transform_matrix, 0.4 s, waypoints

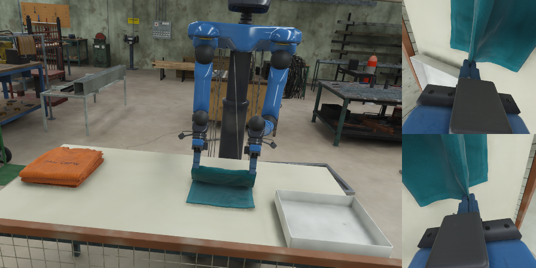R 577 -191 119, 41 -2 -91, 91 -4 41, 5. L 586 69 119, 41 -2 -91, -91 4 -41, 5. Base. Camera 1819 -109 736, -94 -5 -35, -8 99 6
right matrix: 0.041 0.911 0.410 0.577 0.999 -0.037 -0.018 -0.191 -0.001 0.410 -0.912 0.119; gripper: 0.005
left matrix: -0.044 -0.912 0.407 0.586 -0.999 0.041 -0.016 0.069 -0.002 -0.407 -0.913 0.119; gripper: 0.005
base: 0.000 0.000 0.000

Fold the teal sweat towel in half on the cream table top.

right matrix: 0.041 0.917 0.398 0.612 0.999 -0.037 -0.018 -0.193 -0.002 0.398 -0.917 0.091
left matrix: -0.044 -0.917 0.396 0.621 -0.999 0.041 -0.016 0.067 -0.001 -0.396 -0.918 0.091
